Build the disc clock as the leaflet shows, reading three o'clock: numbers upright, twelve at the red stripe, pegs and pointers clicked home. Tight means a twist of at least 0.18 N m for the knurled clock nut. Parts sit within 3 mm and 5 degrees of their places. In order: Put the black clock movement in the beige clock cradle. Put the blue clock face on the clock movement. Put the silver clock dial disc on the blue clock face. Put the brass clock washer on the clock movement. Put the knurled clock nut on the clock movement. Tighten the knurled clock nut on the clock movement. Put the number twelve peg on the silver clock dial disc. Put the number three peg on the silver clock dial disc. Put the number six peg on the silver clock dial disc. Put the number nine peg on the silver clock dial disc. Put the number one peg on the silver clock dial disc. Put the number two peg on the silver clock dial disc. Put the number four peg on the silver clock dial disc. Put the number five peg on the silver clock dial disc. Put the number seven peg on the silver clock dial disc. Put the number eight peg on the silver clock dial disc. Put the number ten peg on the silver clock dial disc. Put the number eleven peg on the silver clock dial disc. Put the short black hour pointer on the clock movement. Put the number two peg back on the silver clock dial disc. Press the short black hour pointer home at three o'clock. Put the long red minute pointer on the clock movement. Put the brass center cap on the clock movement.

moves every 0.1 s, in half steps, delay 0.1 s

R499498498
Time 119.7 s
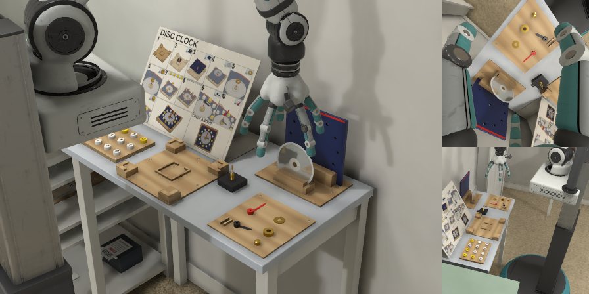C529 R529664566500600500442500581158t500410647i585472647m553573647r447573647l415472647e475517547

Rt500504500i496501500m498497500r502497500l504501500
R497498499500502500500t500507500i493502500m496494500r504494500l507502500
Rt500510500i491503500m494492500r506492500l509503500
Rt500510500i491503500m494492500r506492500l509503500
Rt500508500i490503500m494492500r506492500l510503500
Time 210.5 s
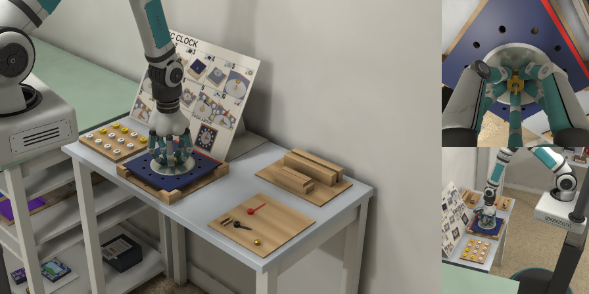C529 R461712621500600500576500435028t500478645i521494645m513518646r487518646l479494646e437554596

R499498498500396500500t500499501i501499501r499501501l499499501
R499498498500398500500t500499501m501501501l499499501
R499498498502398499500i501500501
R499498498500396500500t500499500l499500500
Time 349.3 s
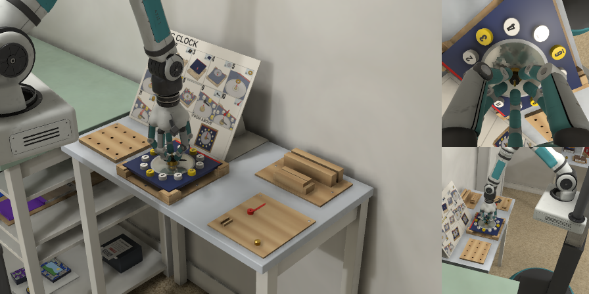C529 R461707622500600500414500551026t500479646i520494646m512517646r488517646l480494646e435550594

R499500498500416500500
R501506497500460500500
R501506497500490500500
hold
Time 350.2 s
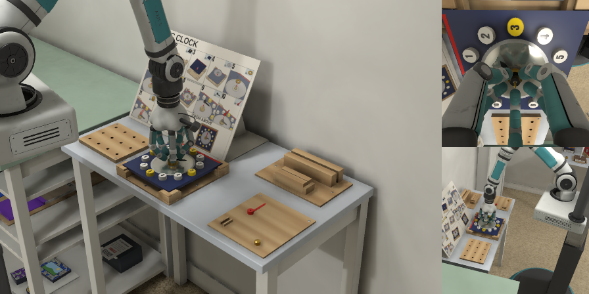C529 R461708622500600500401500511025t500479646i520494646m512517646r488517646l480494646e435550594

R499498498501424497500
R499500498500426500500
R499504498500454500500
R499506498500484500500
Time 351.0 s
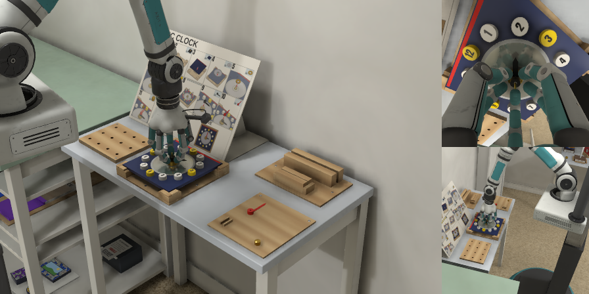C529 R461709622501600500409500458025t500479646i520494646m512517646r488517646l480494646e435551595

Rt500502500i498501500m499498500r502498500l503501500
R502498499t500506500i494502500m497495500r504495500l506502500
Rt500509500i491503500m495492500r506493500l509503500
Rt500504500i496501500m497496500r503496500l505501500
Rt500504500i495501500m497496500r503496500l505502500
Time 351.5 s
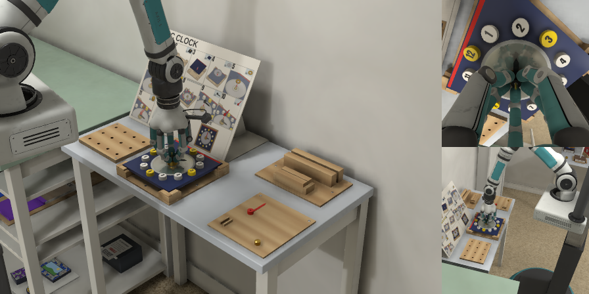C529 R461709622501600500409500458013t500486647i514495647m509512647r491512647l487496647e435551595

Rt500502499i496501498m498497498r503496498l503501498
Rt500507496i490504494m494491494r507491494l510503494
Rt500511493i484505490m490486490r510486489l515505490
Rt500512492i484506489m490486489r511485488l516505489
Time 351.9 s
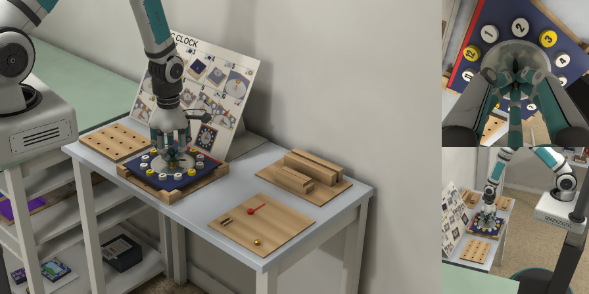C529 R461709622501600500409500458010t500487646i513495646m508511646r492511647l488496646e435551595

Rt500509495i487505492m491489492r509488491l513504492
Rt500507496i489505493m493491493r507491493l510502494
hold
hold
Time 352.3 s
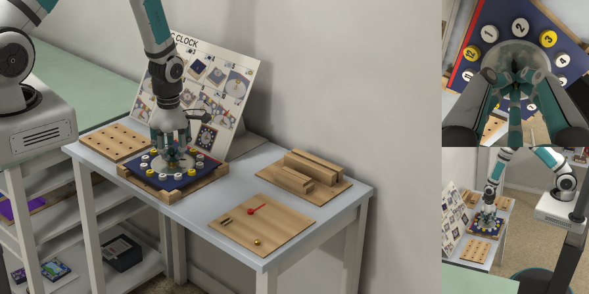C529 R461709622501600500409500458010t500487646i513495646m508511646r492510646l488497646e435551595

Rr508491493
R499498498500506500500
R499498498500520500500
R499498496503534501500
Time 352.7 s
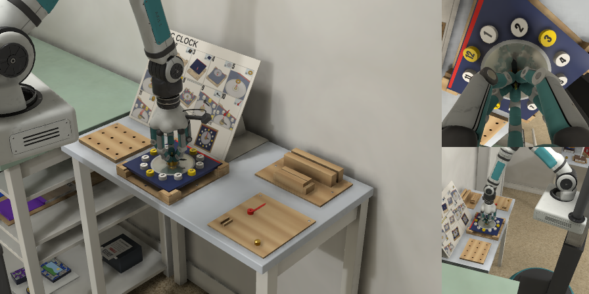C529 R461709622501600500407500464010t500487646i513495646m508511646r492511646l488497646e435551595

R499498496503546501500
R499498498500552500500
R499498498500550500500t500508496i489506493m492491493r508490493l511501494
R499498498500542500500t500509495i487507492m491489492r509489492l513502493
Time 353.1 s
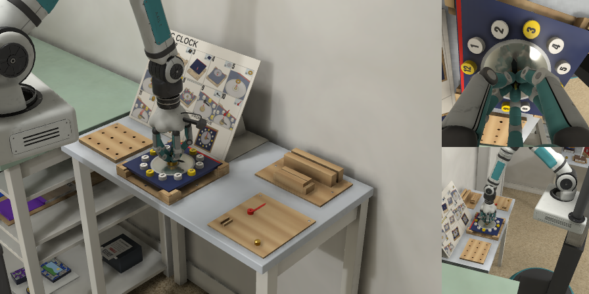C529 R461709622500600500400500499010t500487646i513495646m508511646r492511646l488496646e435551595

R501498497500532500500t500510494i486507491m490488491r510488491l513502492
R499498498500520500500t500509495i488506492m492490492r509490492l512502493
Rt500507496i489506493m493491494r508491493l510501495
hold
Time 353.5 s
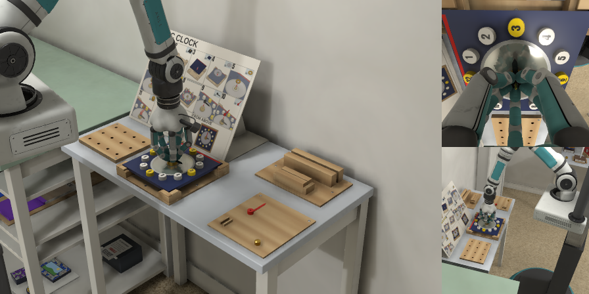C529 R461709622500600500401500516010t500487646i513496646m508511646r492510646l488496646e435551595

hold
R499498498500504500500
R499498498500510500500
hold
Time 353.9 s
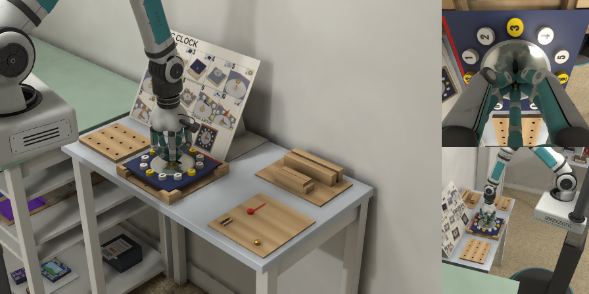C529 R461709622500600500402500519011t500487646i513496646m508511646r492511646l488496646e435551595

hold
R499502498
R499506498
R499510498
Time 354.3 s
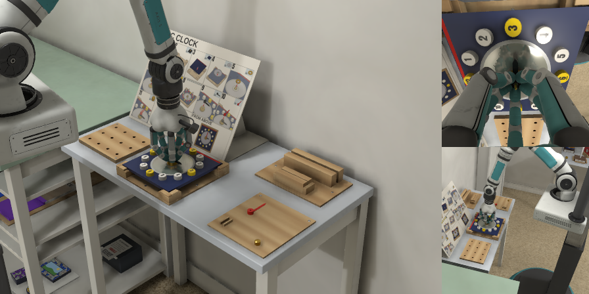C529 R461709622500600500402500520010t500487646i513496646m508511646r492511646l488496646e436552595

R499512496t500509495i488506492m492489492r510490492l511503493
Rt500510494i486506491m491488491r511489491l513504492
Rt500511494i484505490m490486490r510486490l516506490
hold
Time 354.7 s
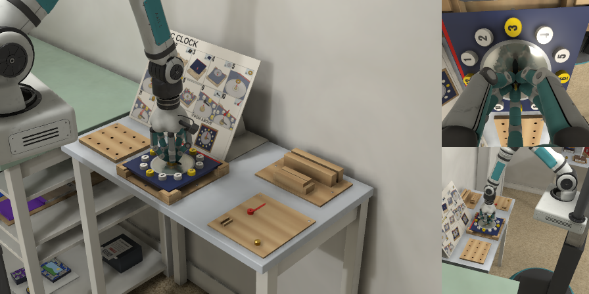C529 R461710622500600500402500520010t500487646i513496646m508511646r492510646l488496646e436552595

hold
R501504496t500506497i492503496m495493496r505493496l508503496
R501496496t500500499i500501500m500500501r501500500l501500500
Rt500499500i501500500m500501500r500501500l500499500
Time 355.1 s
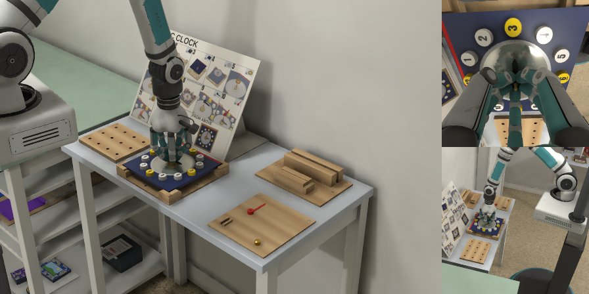C529 R461709622500600500402500520011t500487646i513495646m508511646r491511646l488496646e436552595

R499496498m500500499r500500499l500499499
R499482498t500499500i501500500m500500499r500500499l499499499
R499472496m501501499r500501499
R499478496t500495500i505499500m503504500r497504500l495498500
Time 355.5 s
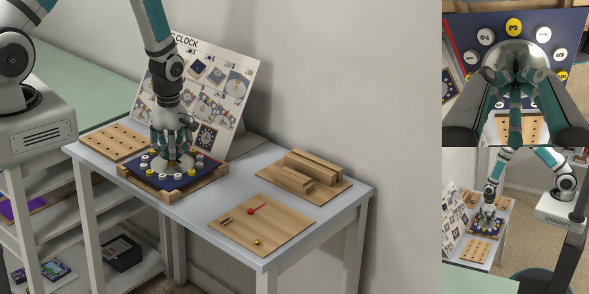C529 R461706622500600500402500520014t500485646i515495646m509512646r491512646l486495646e434549594

Rt500494500i506498500m504505500r496506500l494498500
R499498498m503504501r497505501l494499501
Ri502499501
Rt500501501i499500501m499500501r500500501l500500501
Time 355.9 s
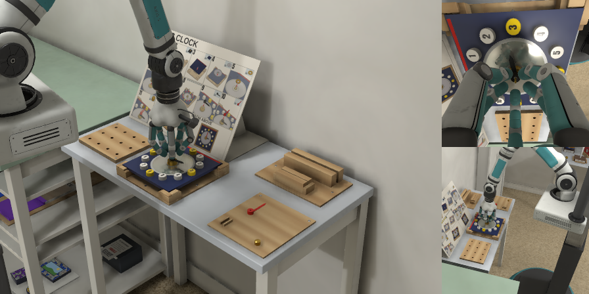C529 R461705622500600500402500520026t500479646i520493646m512517646r488517646l481494646e434548593

Rt500505500i495502500m497496500r503496500l504501500
Rt500509500i492503500m495493500r505493500l508502500
Rt500505500i495502500m497495500r503496500l505502500
Rt500504500i495502500m497495500r503496500l505502500
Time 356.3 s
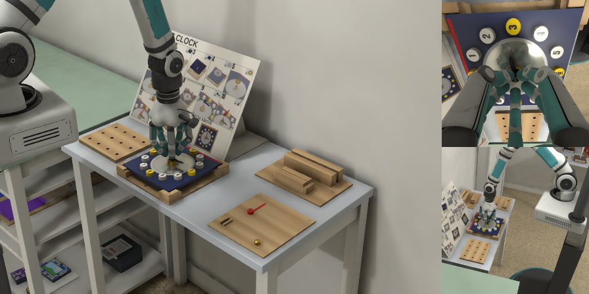C529 R461705622500600500402500520014t500486646i515495647m509512647r491513647l486495647e434548593

Rt500501500i498501499m499498499r501498499l502501499
Rt500509495i487504492m492489492r508489492l512504492
Rt500501500i498501500m499498500r501499500l501500500
Rt500503499i495502498m497496498r503496498l504501498
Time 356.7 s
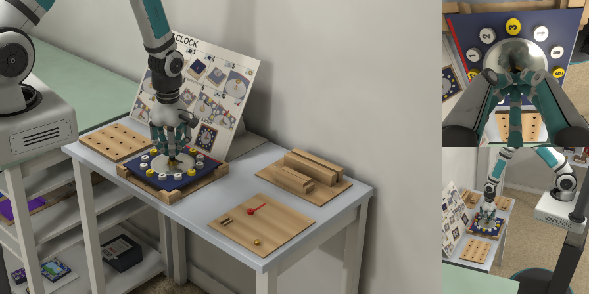C529 R461705622500600500402500520007t500488646i511496646m507509646r493510646l489496646e434548593

Rt500501500i497501499m498498499r501498499l502501499
Rt500503499m498497498r502497499l504501499
Rt500501501i499500501m500500501r501499501l501500502
Rt500502499i497501498m498497499r502498499l502501499
Rt500501500i499501500m500499500r501499500l501500500
hold
R499504498
R499508498
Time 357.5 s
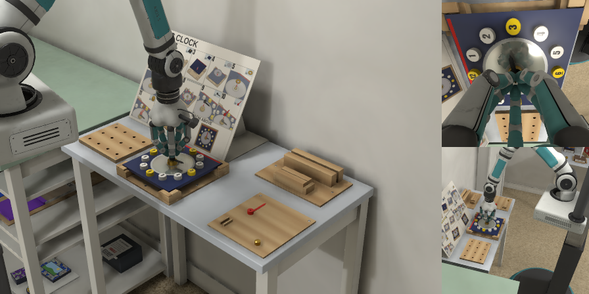C529 R461706622500600500402500520008t500488647i512496647m507509647r493510647l489496647e434549593

R499510498
R501510497
R501510497
R499512498
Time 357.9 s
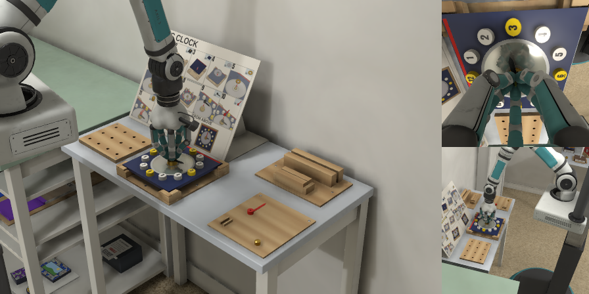C529 R461708622500600500402500520008t500488647i512497647m507510647r493510647l489497647e435550594

R499514498i498500499r501498499
R499518498t500502499m499498499
Ri497500499m498498499r501497499l502500500
Ri496500499
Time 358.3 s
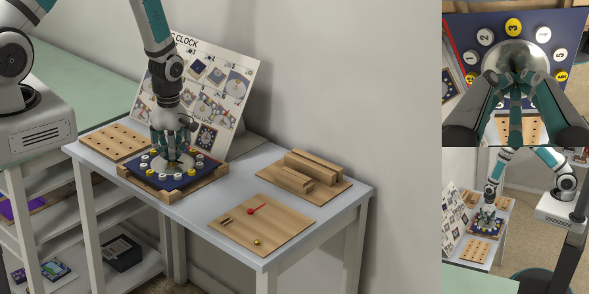C529 R461708622500600500402500520008t500489647i512496647m507510647r493510647l489497647e435551595

Rt500502499m497497499l502501499
Ri495501499l503501499
Rt500500499i497500498m498498499r500498499l501500499
R499506498t500496499i501499498m501502498r498501498l497499499
R499496496t500491499i505497498m504505498r495505498l492497499
R499494498500492500500t500487499i510496498m507510498r493509498l488496498
R499492498500484500500t500487500i513495499m508512500r492511500l487495500
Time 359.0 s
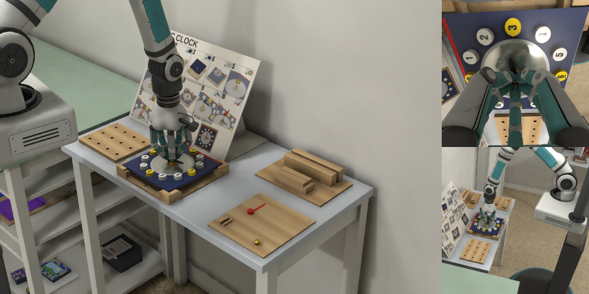C529 R461708622500600500402500519016t500482646i514495645m509512645r491512645l485495646e435550594

R499492496500482500500t500490501i513496501m508511501r493511502l488496501
R499494496502486499500m505507502
R499496498502488499500l496499501
R499498498500490500500
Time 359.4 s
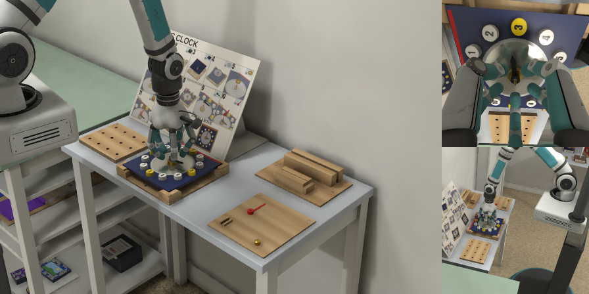C529 R461707622500600500400500507042t500471646i528491646m517524646r483523646l472491646e434549594

hold
R499500498i500500501
R499502498
R499504498
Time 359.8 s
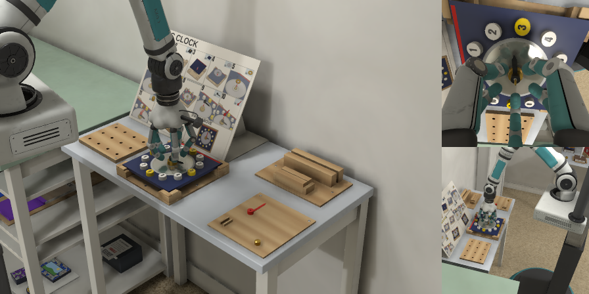C529 R461707622500600500400500504044t500470647i529490647m518524647r483524647l471491647e434550594

R499504498
R499504496
R501506496
R501510497
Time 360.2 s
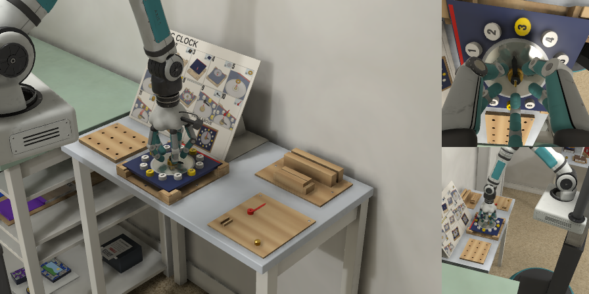C529 R461708622500600500400500504044t500470647i528490647m518524647r483524647l471491647e435551595

R499512498
R499510498
R499504498
hold
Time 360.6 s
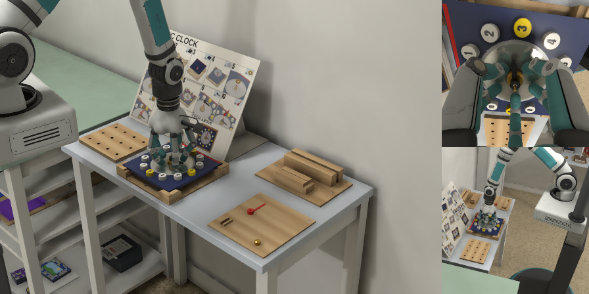C529 R461711622500600500400500504044t500470647i528490647m518524647r483524647l471491647e436553596

hold
R499500498500514500500
R499502498500526500500
R499500498500526500500
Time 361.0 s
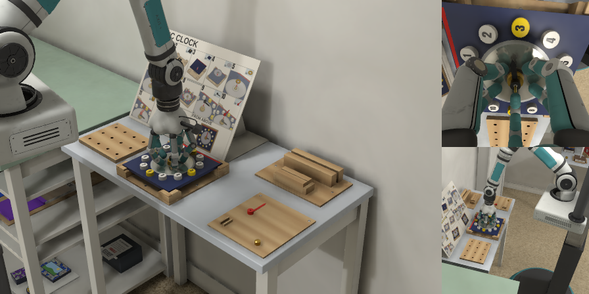C529 R461711622500600500401500514044t500470647i528490647m518524647r483524647l471491647e436553596

R499498496500520500500
R501498496500518500500
R501498497500518500500
R499500498500516500500
